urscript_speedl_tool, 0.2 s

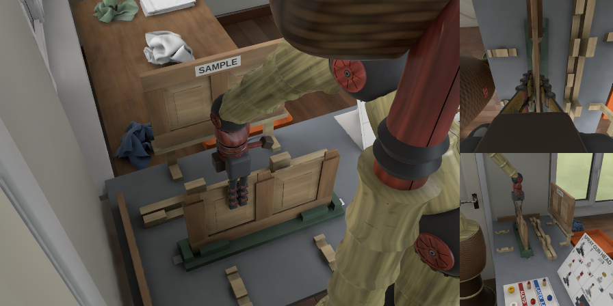R -18 849 657, 1 100 -2, -36 2 93, 12. Camera 1841, -3 72 69, 100 4 0

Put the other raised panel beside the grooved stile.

speedl(in_tool([0.002, 0.006, 0.017, 0.00, 0.00, 0.00]), a=5)
rq_move(253)
